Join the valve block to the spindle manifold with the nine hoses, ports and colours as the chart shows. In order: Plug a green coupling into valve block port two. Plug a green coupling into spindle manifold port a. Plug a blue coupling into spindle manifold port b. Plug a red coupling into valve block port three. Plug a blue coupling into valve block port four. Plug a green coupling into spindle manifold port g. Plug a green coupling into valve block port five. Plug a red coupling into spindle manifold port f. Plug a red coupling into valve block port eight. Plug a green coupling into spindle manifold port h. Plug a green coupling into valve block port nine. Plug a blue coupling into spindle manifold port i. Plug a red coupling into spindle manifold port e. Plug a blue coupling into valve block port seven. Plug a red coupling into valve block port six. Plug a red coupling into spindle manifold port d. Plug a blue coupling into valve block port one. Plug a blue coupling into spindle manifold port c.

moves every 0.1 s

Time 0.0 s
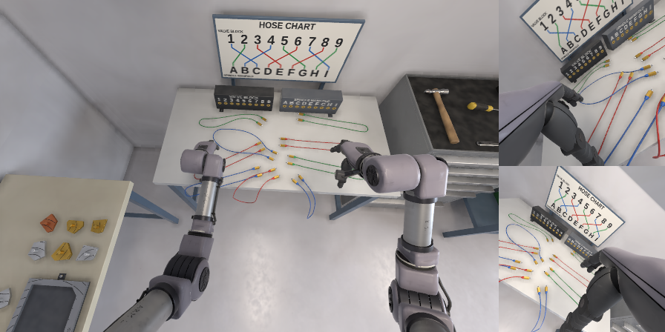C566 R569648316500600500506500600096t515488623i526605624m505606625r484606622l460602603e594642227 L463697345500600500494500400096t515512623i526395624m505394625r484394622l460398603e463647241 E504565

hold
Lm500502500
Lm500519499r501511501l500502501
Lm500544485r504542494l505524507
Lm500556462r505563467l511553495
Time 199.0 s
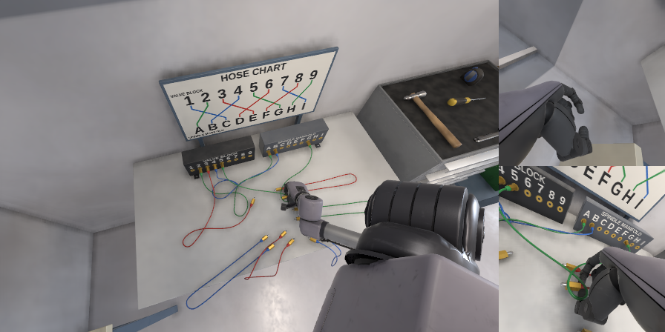C562 R540719328488599500500500600000t514535608i522554609m505544565r488542556l473538553e604638258 L406651199451586512564545437011t516472608i523434609m505457574r489460566l473462559e508647136 E442562

R516488505i499490495m500501498r500501499l500501498
R519488508
R521488511
R523486516
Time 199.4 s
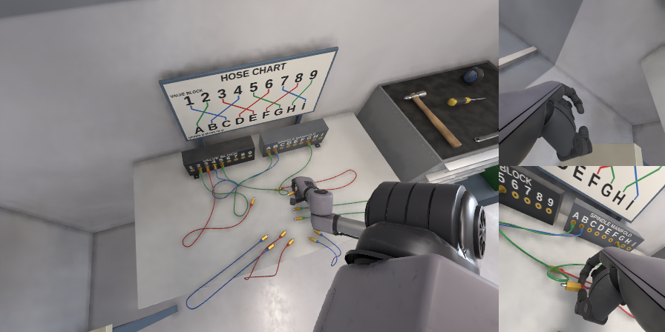C563 R550714330488599500500500600000t514534608i521554609m505545563r488543556l472539551e615631263 L407651198451586512563545437011t516472608i523434609m505457574r489460566l473462559e509647135 E442562

R523486520l500501500
R520487519
R514491513
R507496506
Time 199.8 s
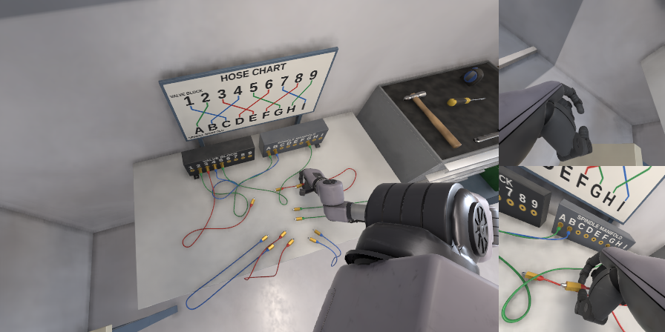C562 R555710338487599500500500600000t514534608i521554609m505545563r488543556l472540551e622620277 L406651199451586512564545437011t516472608i523434609m505457574r489460566l473462559e507647136 E442562

hold
hold
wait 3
R501500500
hold
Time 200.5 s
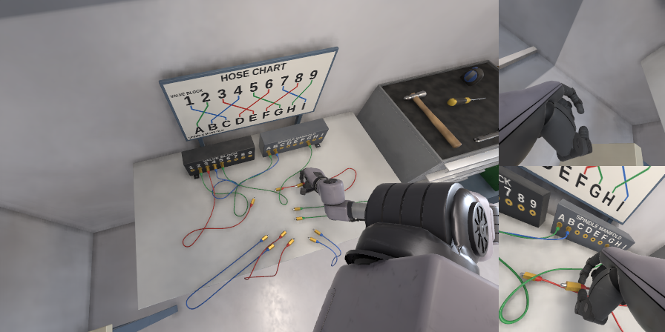C562 R556709339488599500500500600000t514534608i521554609m505545563r488543556l472540551e622619278 L406651199451586512564545437011t516472608i523434609m505457574r489460566l473462559e508647136 E442562

hold
hold
R501500502501504499500t503512495i499489493
R503500505501509499500t503514494i499487492
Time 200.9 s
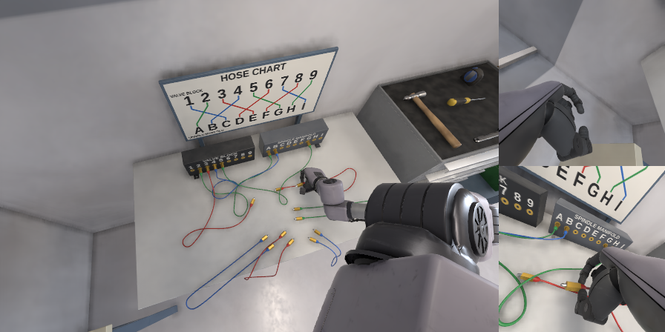C562 R556709339488599501503499600000t514535608i521554609m505545563r488543556l472540551e622620278 L406651199451586512564545437011t516472608i523434609m505457574r489460566l473462559e508647136 E442562

R505501508502516499500t504514493
R507501511504523499500
R509501514505530498500
R510501517506536497500
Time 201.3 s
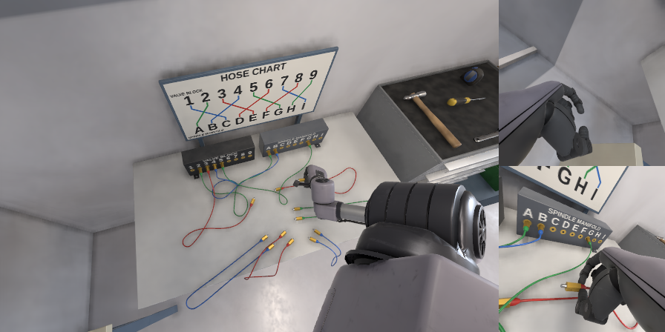C563 R562710343492599510538494592000t513535608i521554609m505545563r488543556l472540551e618627274 L407651198451586512563545437011t516472608i523434609m505457574r489460566l473462559e509647135 E442562

R510501519506538497500
R510501519506538497500
R511501518506537497500
R510501518506536496500
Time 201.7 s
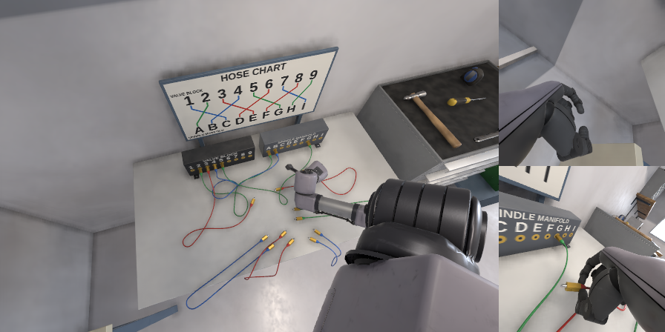C562 R564710352501598519575487565000t513535608i521554609m505545563r488543556l472540551e604637278 L406651199451586512564545437011t516472608i523434609m505457574r489460566l473462559e508647136 E442562

R510501519506537496500
R510501520505538497500
R509502520505535497500
R507502522505531497500
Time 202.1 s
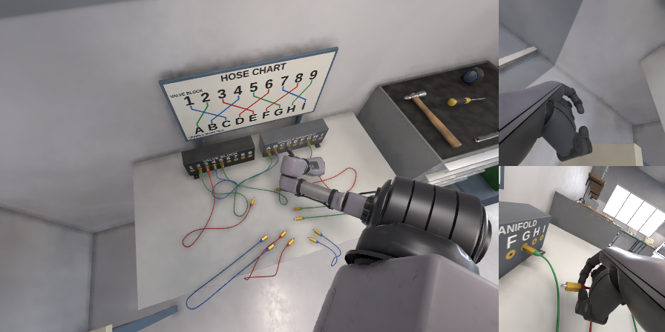C562 R569711360517596522597480514000t513535608i521554609m505545563r488543556l472540551e590643288 L406651199451586512564545437011t516472608i523434609m505457574r489460566l473462559e508647136 E442562

R503504525504525498500
R499505528503518498500
R496505530501509499500
R493505529
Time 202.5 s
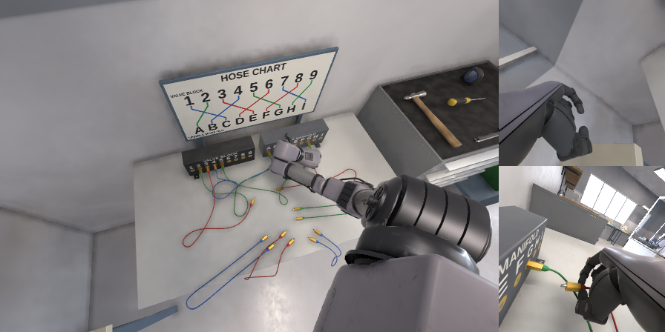C562 R568713372523595520597478492000t513535608i521554609m505545563r488543556l472540551e576645300 L406651199451586512564545437011t516472608i523434609m505457574r489460566l473462559e508647136 E442562

R493504525500501500500
R493502520
R495501514
R498500508
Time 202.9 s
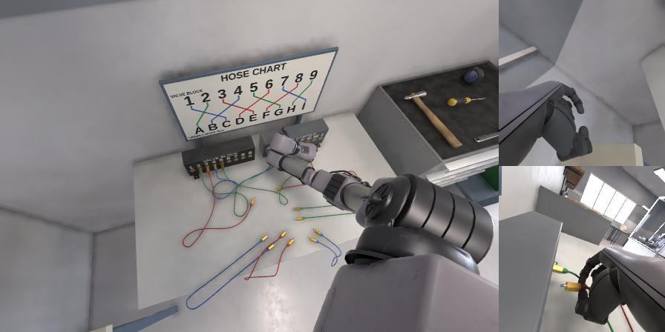C562 R566714379524595520597478491000t513535608i521554609m505545563r488543556l472540551e567644305 L406651199451586512564545437011t516472608i523434609m505457574r489460566l473462559e508647136 E442562

R500500504
hold
hold
hold
R499500501501501500500
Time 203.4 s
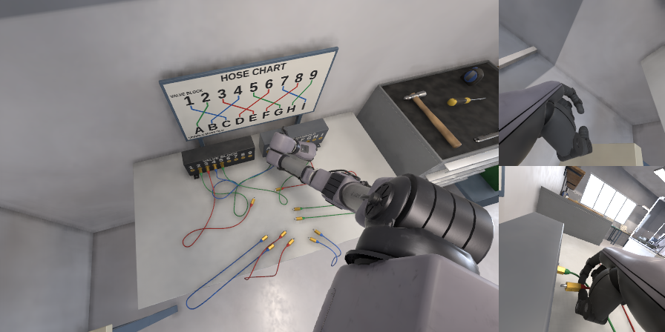C562 R566714380524595520597478491000t513535608i521554609m505545563r488543556l472540551e566644306 L406651199451586512564545437011t516472608i523434609m505457574r489460566l473462559e508647136 E442562

R497500504501502500500
R496500507501502500500
R496500509501502500500
R497500509
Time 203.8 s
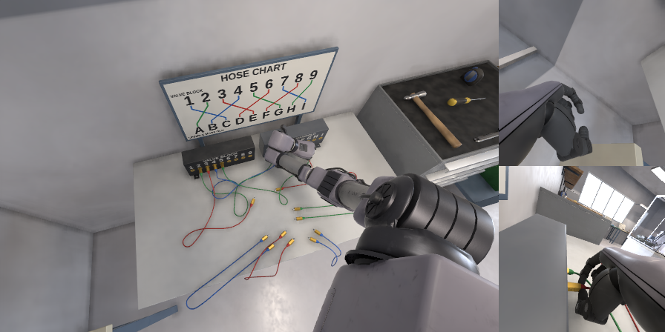C562 R565714383524595521597478488000t513535608i521554609m505545563r488543556l472540551e562644308 L406651199451586512564545437011t516472608i523434609m505457574r489460566l473462559e508647136 E442562

R496500509501501500500
R496499509
R497498508
R497498508
